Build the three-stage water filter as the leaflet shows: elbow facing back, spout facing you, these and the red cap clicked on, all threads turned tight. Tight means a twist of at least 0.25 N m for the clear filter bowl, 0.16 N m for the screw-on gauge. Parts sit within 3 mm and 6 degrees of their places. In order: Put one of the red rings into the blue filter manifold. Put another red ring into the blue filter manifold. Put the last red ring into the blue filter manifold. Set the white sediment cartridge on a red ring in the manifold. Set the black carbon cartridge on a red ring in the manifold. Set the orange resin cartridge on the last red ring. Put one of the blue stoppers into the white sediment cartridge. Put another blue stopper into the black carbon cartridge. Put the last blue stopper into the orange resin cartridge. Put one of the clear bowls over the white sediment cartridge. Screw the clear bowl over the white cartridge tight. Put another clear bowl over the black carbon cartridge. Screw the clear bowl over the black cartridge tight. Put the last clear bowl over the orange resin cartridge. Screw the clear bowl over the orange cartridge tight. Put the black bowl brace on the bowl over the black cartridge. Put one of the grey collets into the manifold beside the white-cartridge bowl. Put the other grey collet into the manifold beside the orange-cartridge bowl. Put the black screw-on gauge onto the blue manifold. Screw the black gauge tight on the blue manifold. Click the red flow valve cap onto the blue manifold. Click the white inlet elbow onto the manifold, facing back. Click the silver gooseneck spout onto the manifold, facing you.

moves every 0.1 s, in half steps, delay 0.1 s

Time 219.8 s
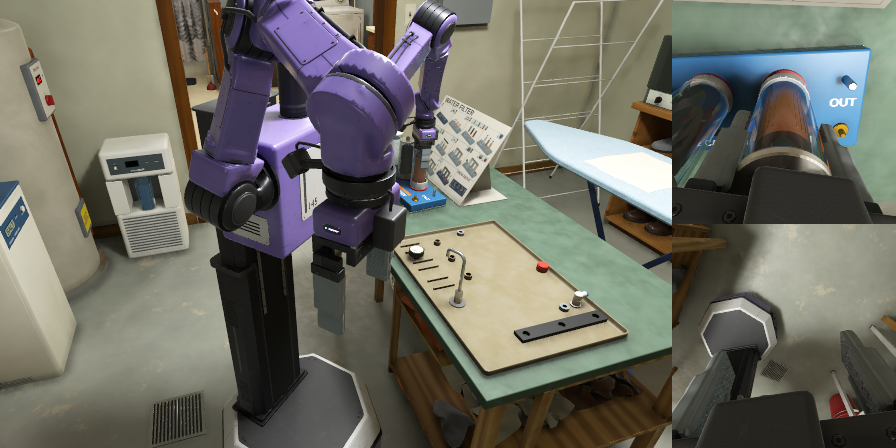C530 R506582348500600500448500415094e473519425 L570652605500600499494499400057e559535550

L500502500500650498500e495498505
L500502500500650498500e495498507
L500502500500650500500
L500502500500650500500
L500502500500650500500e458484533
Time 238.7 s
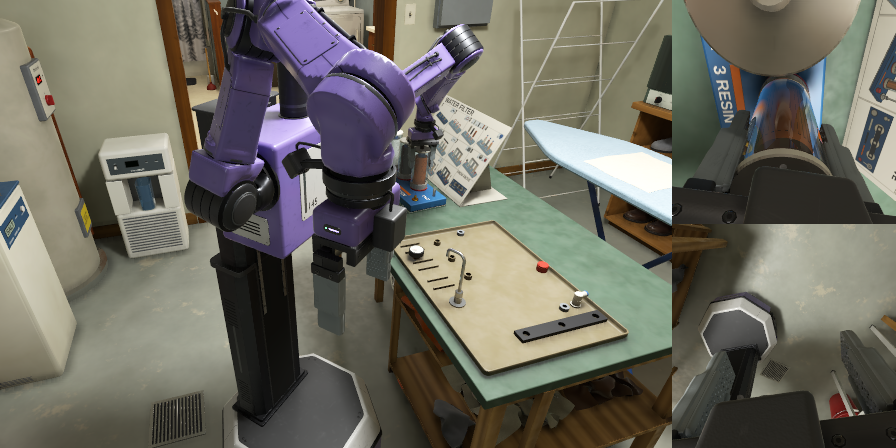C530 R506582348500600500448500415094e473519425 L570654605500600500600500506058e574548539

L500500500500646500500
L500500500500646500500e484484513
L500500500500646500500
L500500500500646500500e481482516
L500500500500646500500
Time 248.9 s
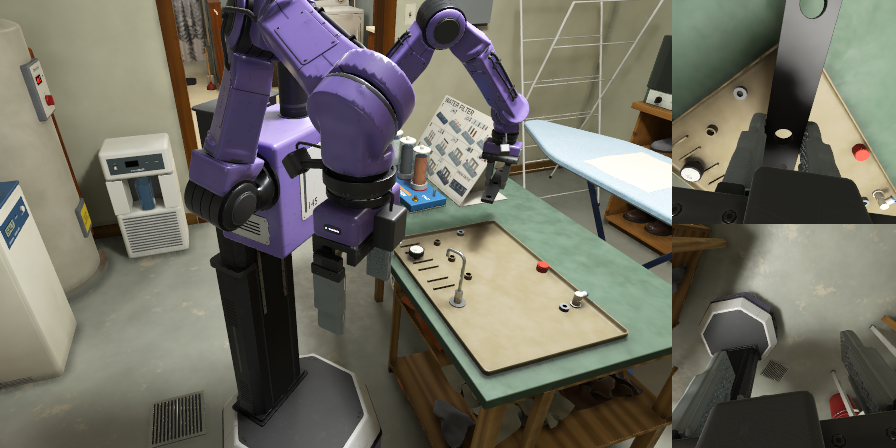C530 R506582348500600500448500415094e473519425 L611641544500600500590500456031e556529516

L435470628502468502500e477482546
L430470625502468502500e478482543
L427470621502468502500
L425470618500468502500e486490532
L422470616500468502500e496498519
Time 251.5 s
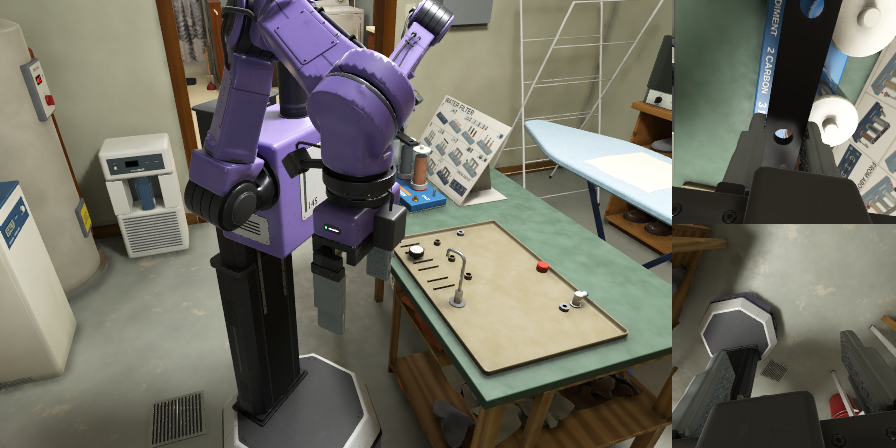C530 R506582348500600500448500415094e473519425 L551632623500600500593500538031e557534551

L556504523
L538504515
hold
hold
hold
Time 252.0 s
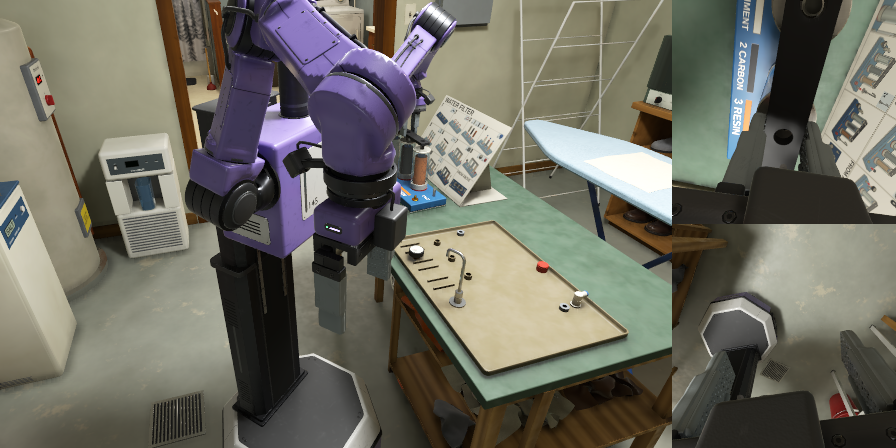C530 R507582348500600500448500415094e473519425 L561633627499600500593500538031e559537553

L500498500
hold
L500502502498502500500
L500506502
L500510502
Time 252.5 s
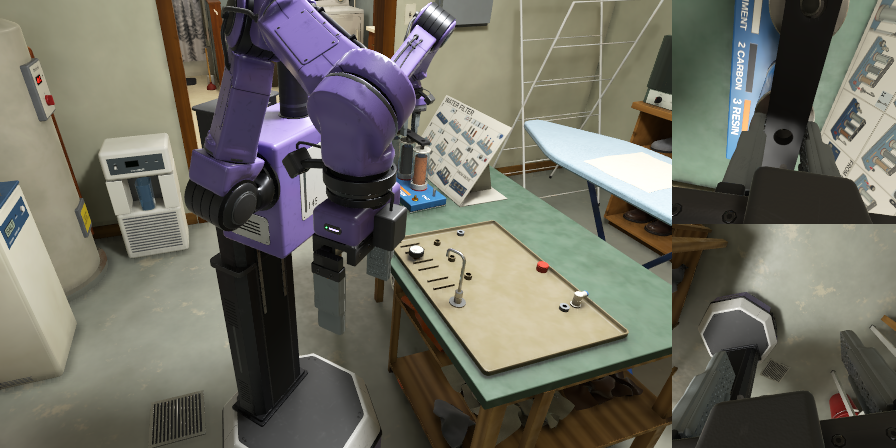C530 R506582348500600500448500415094e473519425 L561633627500600500593500537031e559537554

L500512502
L500514500
L500514500
L500514498
L500512500
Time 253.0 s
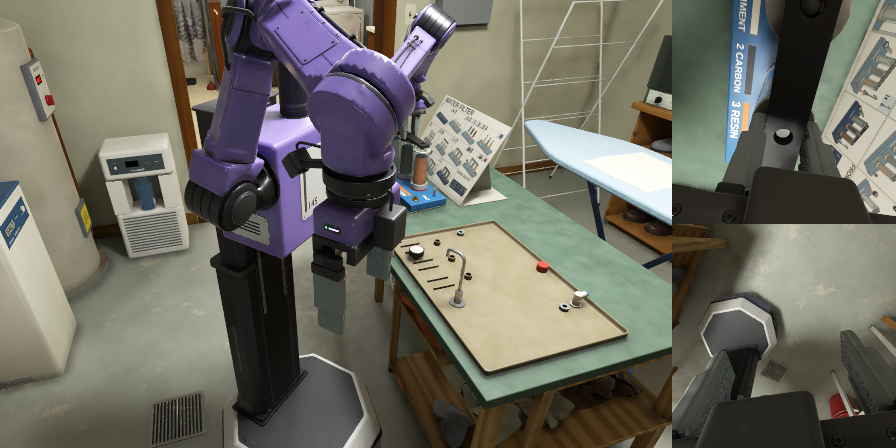C530 R506582348500600500448500415094e473519425 L561636627500600499593501537031e560538555

L500510500
L500508500
hold
hold
hold
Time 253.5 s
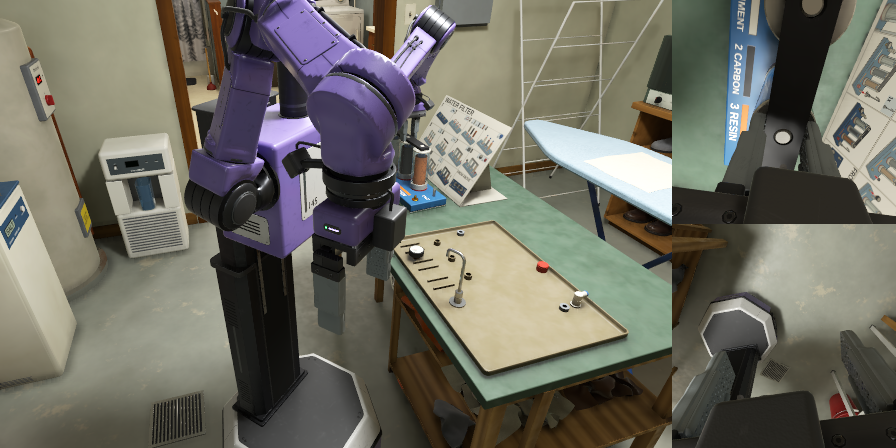C530 R506582348500600500448500415094e473519425 L561638627500600499593501537031e560539556

L500500500500500500518
hold
L500496500
L504472491500502500500
L510442480500506500500
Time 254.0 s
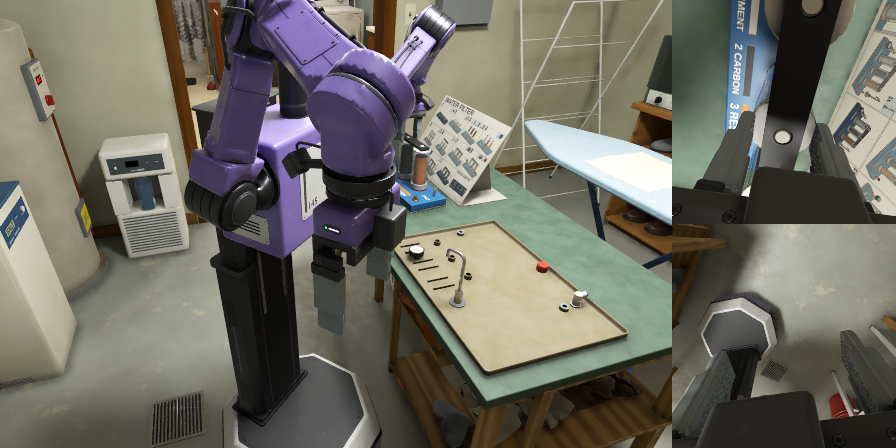C530 R506582348500600500448500415094e473519425 L561637627500600499593501537049e560538555

L522434448500512500500
L536448417500520500500
L546476390500524500500e499470400
L554494376500528500500e501476396
L555506372498528500500e497482396
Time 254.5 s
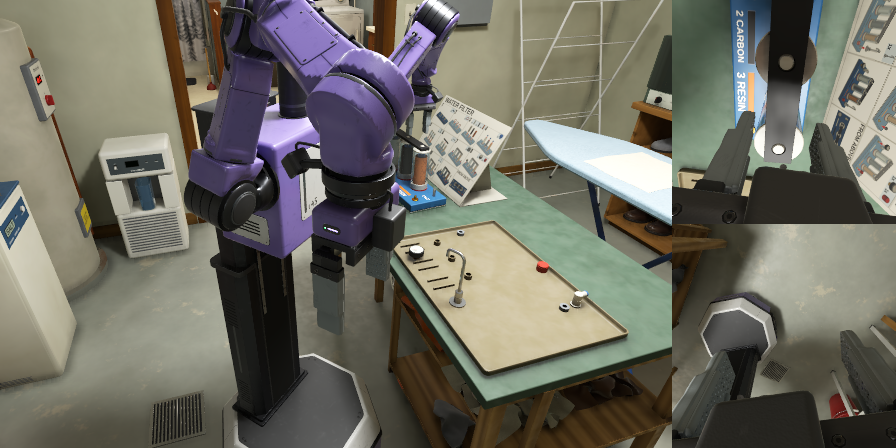C530 R506582348500600500448500415094e473519425 L567628613500600500596500526049e558532543

L556510370498530500500e489484400
L554516368498530500500e486490405
L554518368498530500500e483494410
L555526370498530500500e483498418
L555530372498530500500e484502424
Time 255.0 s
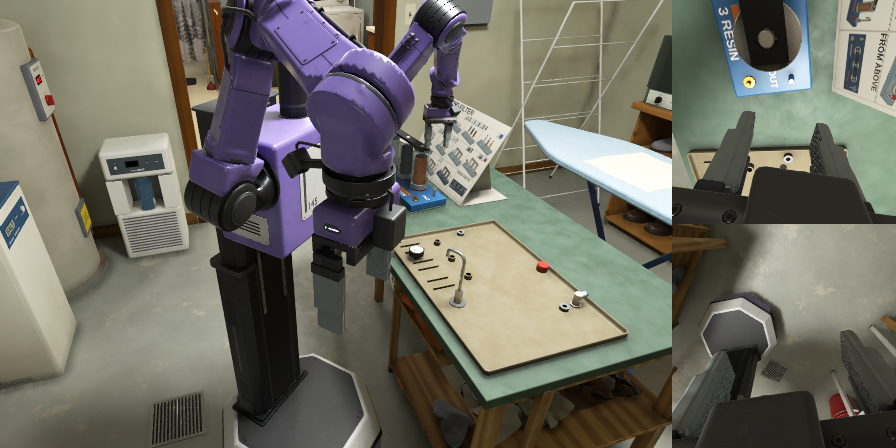C530 R506582348500600500448500415094e473519425 L579630586499600500600501505049e557529522

L555534372498528500500
L555536372498528498500
L555536372498528498500
L555536372498530498500
L555536372500530500500e490518441
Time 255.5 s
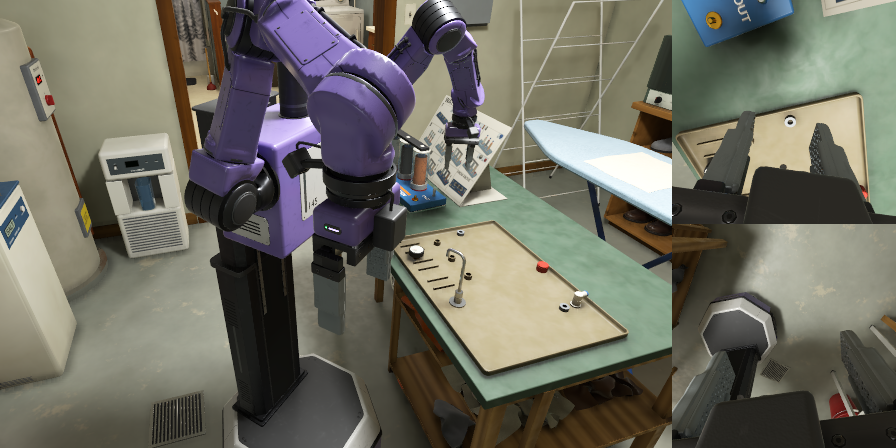C530 R506582348500600500448500415094e473519425 L592638557499600500598501482049e553531504

L557536372500530500500e492522442
L557536372498528498500e495526446
L555536370498528498500e496526454
L555536370498528498500e500518469
L555536370498530498500e504518479
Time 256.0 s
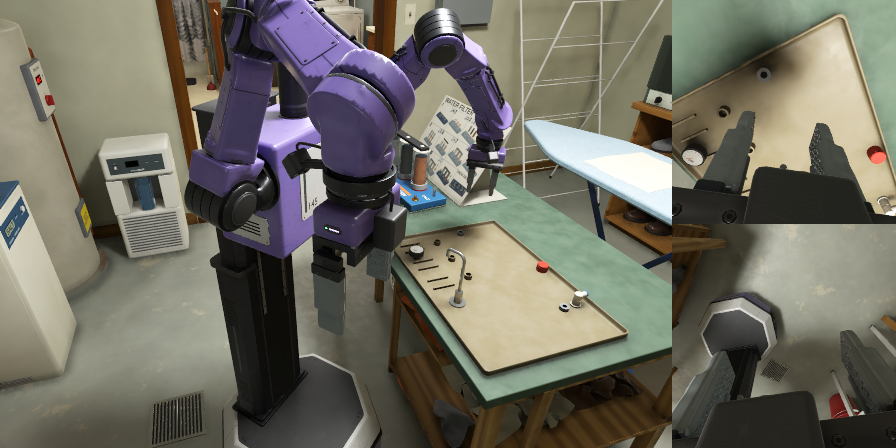C530 R506582348500600500448500415094e473519425 L603645531499600501593501463049e552536493

L557536372498530498500e512516491
L557536372498528498500e516522487
L559536371498528498500e521528485
L556536370498528500500e525532484
L556534370498530498500e526540480
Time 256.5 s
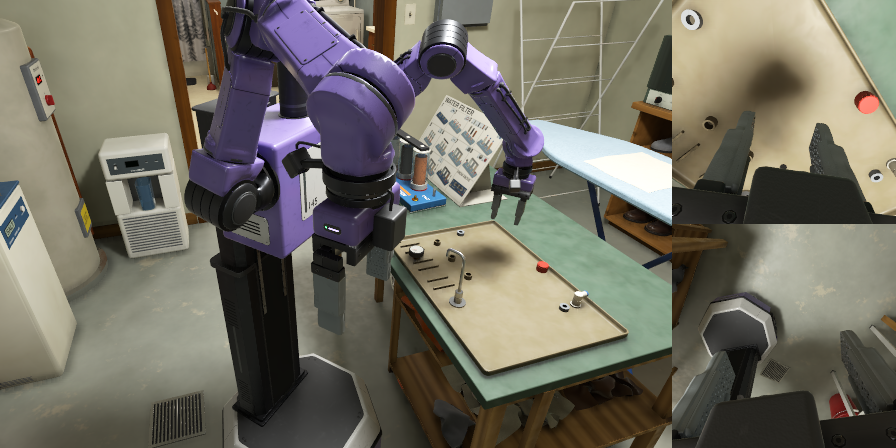C530 R506582348500600500448500415094e473519425 L615653505499600501583501444049e555541489

L556534370498530498500e525548474
L555534370498530498500e531552481
L556536370498528498500e535558482
L557534372500528498500
L557536374500528498500
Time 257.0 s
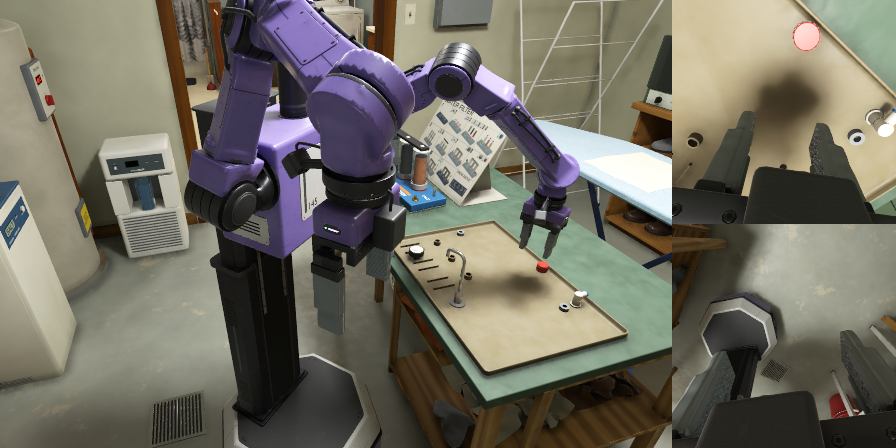C530 R506582348500600500448500415094e473519425 L626660478499600501569501428049e561552485

L552542379498526498500
L548552390498524498500
L537556415498520498500
L527554441498514498500
L516538468
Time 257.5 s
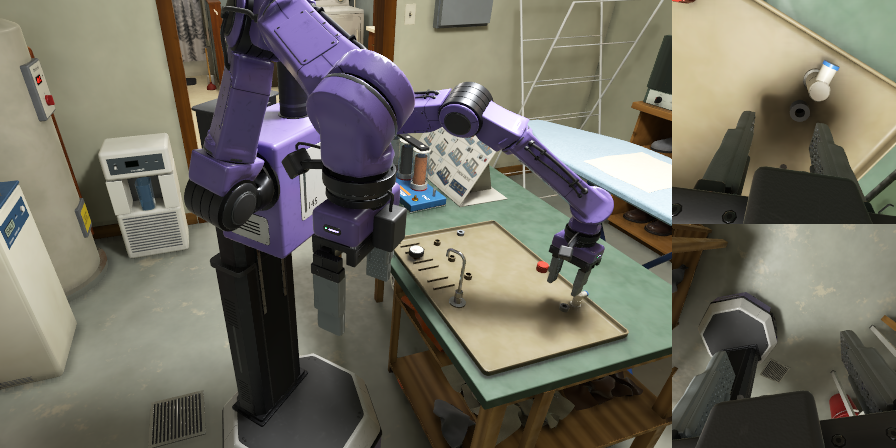C530 R506582348500600500448500415094e473519425 L635670457499600501557501418049e568571481

hold
L503508495
hold
hold
hold
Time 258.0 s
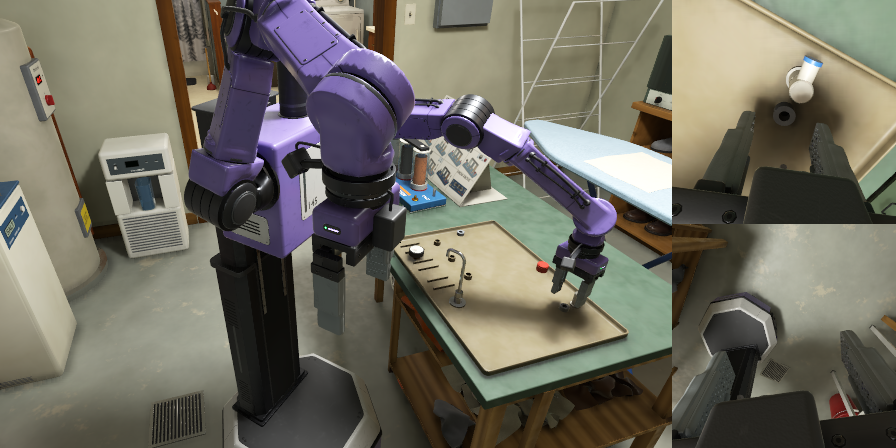C530 R506582348500600500448500415094e473519425 L636673456500600500556500417049e569574482

L502522500500500500486
L500540500
L500548500
L500542500
hold
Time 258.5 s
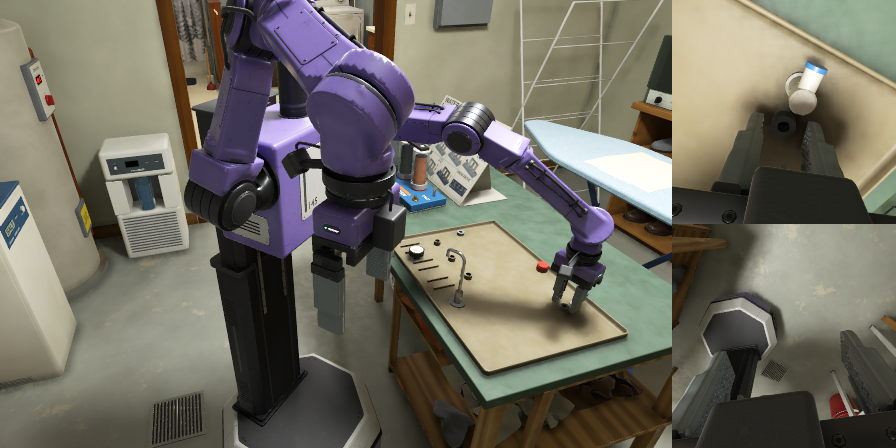C530 R506582348500600500448500415094e473519425 L636680455500600500556500417035e570579482

L500512500
hold
hold
hold
L500500500500500500464
hold
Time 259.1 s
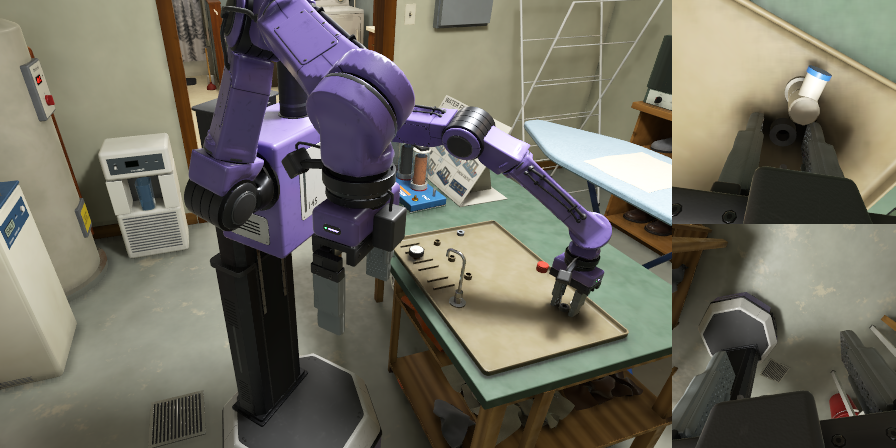C530 R506582348500600500448500415094e473519425 L636681455500600500556500417035e570581482

hold
hold
L500494502
L501462504
L502426508500498500500
L504394518500496500500
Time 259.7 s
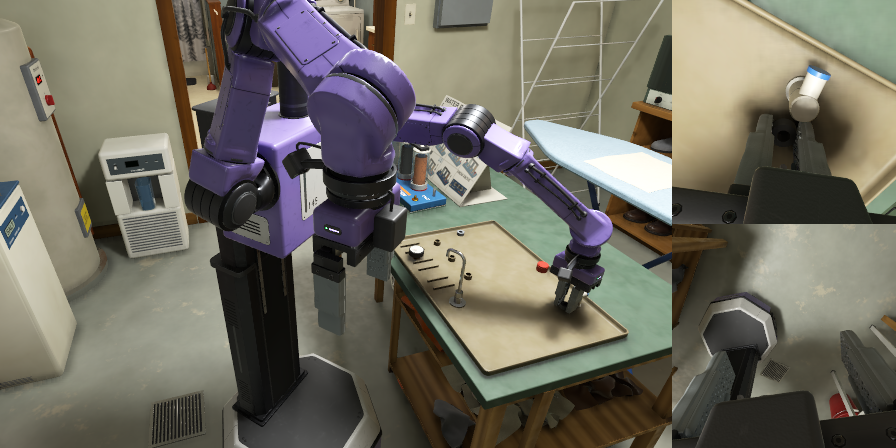C530 R507582348500600500448500415094e473519425 L636676456500600500556500417021e570576482

L503386534500492500500
L509398563500484502500e485422517
L513418593500476502500e491430526
L518438615500470502500e499442535
L520446623500468500500e503444544
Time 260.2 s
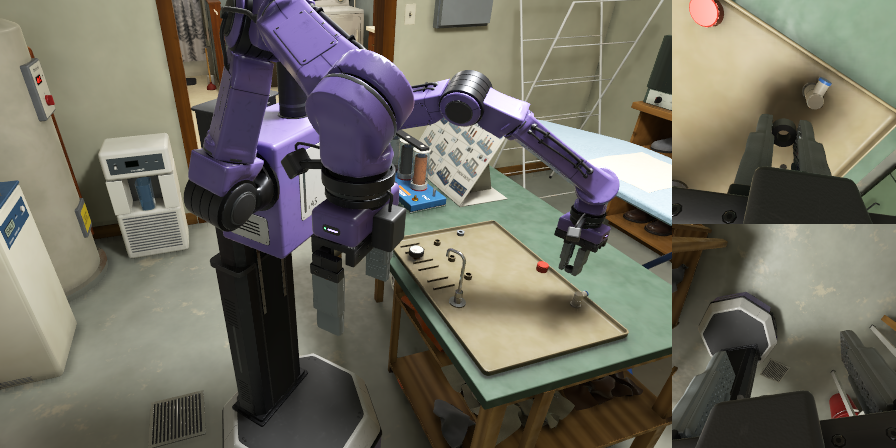C530 R506582348500600500448500415094e473519425 L638657470500600499566499425021e567560486

L518452625502468500500e506454546
L518452627502466500500e508460547
L518452627502466502500
L520452625500466502500
L520452625500468502500
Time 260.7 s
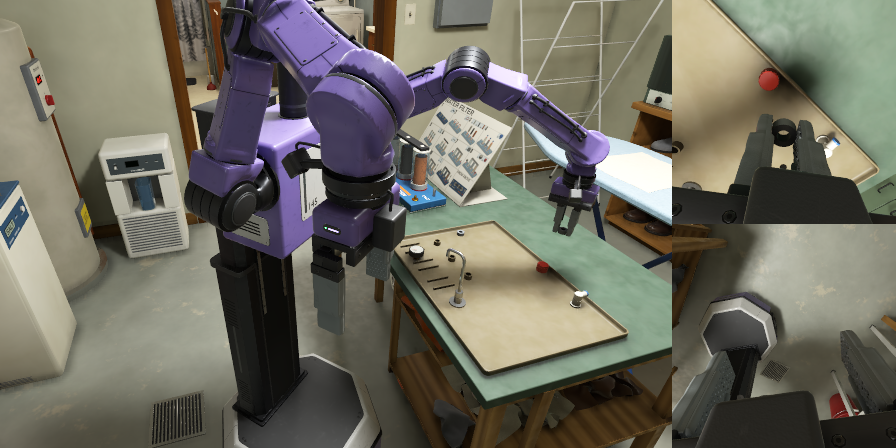C530 R506582348500600500448500415094e473519425 L642646496500600500582500443021e569551496

L518454627500468500500
L518452627500468500500
L518452625500468500500
L520452625502468500500
L520454625502468500500
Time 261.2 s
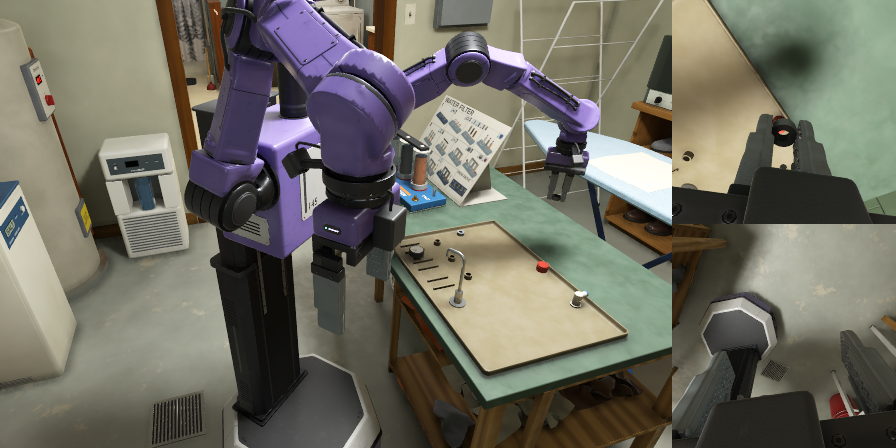C530 R506582348500600500448500415094e473519425 L646637519500600499592500461021e571547506

L519456621502468500500e515500552
L518458613500470500500e515504550
L513464591500476500500
L510474569500482500500
L507484542
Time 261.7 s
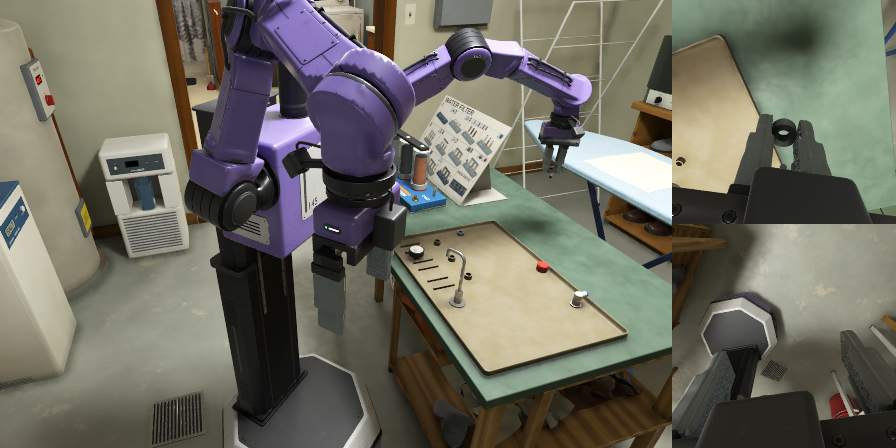C530 R506582348500600500448500415094e473519425 L650629542500600499598500481021e574547518

hold
L501498506502498500500
hold
hold
hold
